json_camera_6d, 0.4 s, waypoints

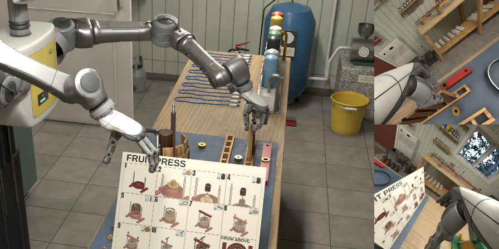R -145 93 1478, -3 89 45, 98 11 -15, 104, tips 9 -10 133, 25 112 135, 7 113 135, -11 113 131. L 235 13 2108, -19 86 47, -96 -26 9, 4, tips 16 -37 136, 22 -58 132, 2 -57 129, -11 -44 71. Base. Camera 1110, 2 -89 -45
{"right": {"position": [-0.145, 0.093, 1.478], "rotation": [0.184, -0.437, 0.881, 0.983, 0.107, -0.152], "gripper": 0.104, "thumb": [0.009, -0.010, 0.133], "index": [0.025, 0.112, 0.135], "middle": [0.007, 0.113, 0.135], "ring": [-0.011, 0.113, 0.131]}, "left": {"position": [0.235, 0.013, 2.108], "rotation": [-0.200, 0.433, -0.879, -0.962, -0.259, 0.091], "gripper": 0.004, "thumb": [0.016, -0.037, 0.136], "index": [0.022, -0.058, 0.132], "middle": [0.002, -0.057, 0.129], "ring": [-0.011, -0.044, 0.071]}, "base": [0.000, 0.000, 0.000]}

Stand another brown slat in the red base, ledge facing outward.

{"right": {"position": [-0.146, 0.093, 1.478], "rotation": [0.184, -0.436, 0.881, 0.983, 0.107, -0.152], "gripper": 0.104, "thumb": [0.009, -0.010, 0.133], "index": [0.025, 0.112, 0.135], "middle": [0.007, 0.113, 0.135], "ring": [-0.011, 0.113, 0.131]}, "left": {"position": [0.204, -0.071, 2.067], "rotation": [-0.542, 0.366, -0.757, -0.825, -0.405, 0.394], "gripper": 0.000, "thumb": [0.022, -0.068, 0.124], "index": [0.022, -0.043, 0.125], "middle": [0.005, -0.045, 0.122], "ring": [-0.011, -0.044, 0.071]}, "base": [0.000, 0.000, 0.000]}
